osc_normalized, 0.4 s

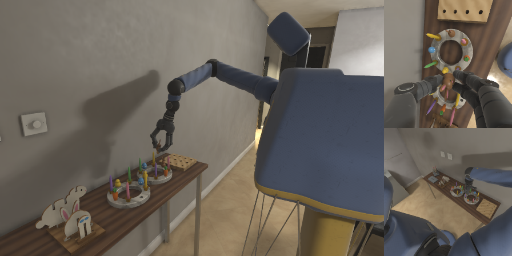R 729 -82 217, 30 6 -95, -95 5 -30, 19, tips 0 -22 177, 15 20 178, -15 19 178. Base. Camera 138 944 659, 34 -90 -26, -93 -36 3

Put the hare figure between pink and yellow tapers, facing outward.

[-0.049, 0.578, -0.022, 0.129, 0.092, -0.400, 0.94, 0.000, 0.000, 0.000, 0.000, 0.000, 0.000, 0.000, 0.000, 0.000, 0.000, 0.000, 0.000]
